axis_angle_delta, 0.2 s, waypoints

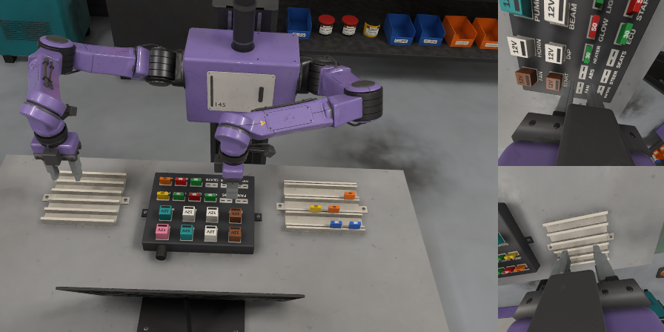R 481 -415 147, 0 0 -100, 2 -100 0, 46. L 455 -6 92, 0 0 -100, -100 -2 0, 28. Base. Camera 1230 15 1030, -68 2 -74, -3 100 5

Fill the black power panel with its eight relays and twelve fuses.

right position: 0.0 0.0 0.0; rotation: -0.94 -0.33 -0.07 0.1
left position: 0.0 7.0 0.0; rotation: 0.79 0.56 -0.26 0.4
base: 0.0 0.0 0.0
